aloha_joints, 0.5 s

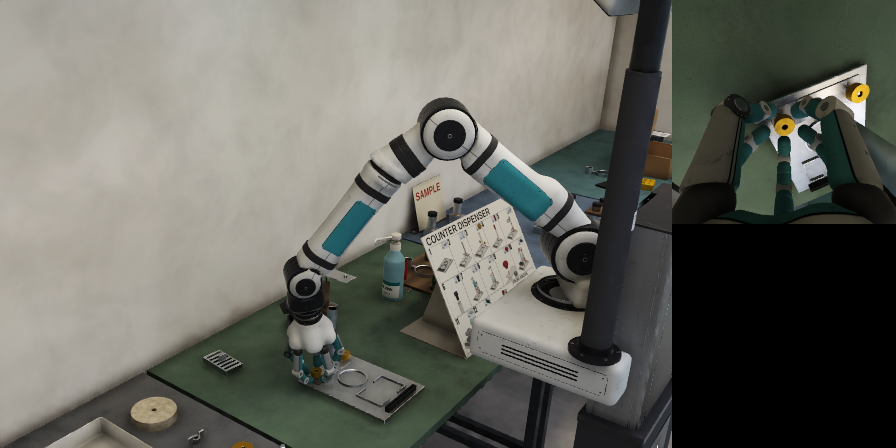R joints -37 44 102 -15 43 -149, 489 266 35, 0 -22 -98, -95 -30 6, 37, tips 0 -28 146, 26 -9 146, 16 21 146, -15 20 146, -25 -8 146. Torso joints 716. Base. Camera -383 1390 943, 55 -75 -37, -80 -60 3
[-0.642, 0.764, 1.775, -0.261, 0.747, -2.605, 0.23, 0.000, -0.028, 0.146, 0.026, -0.009, 0.146, 0.016, 0.021, 0.146, -0.015, 0.020, 0.146, -0.025, -0.008, 0.146, 0.716, 0.000, 0.000, 0.000]

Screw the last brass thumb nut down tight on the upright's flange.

[-0.705, 0.809, 1.713, -0.389, 0.871, -2.463, 0.26, 0.000, -0.028, 0.147, 0.027, -0.009, 0.147, 0.018, 0.023, 0.146, -0.016, 0.022, 0.146, -0.027, -0.009, 0.146, 0.716, 0.000, 0.000, 0.000]
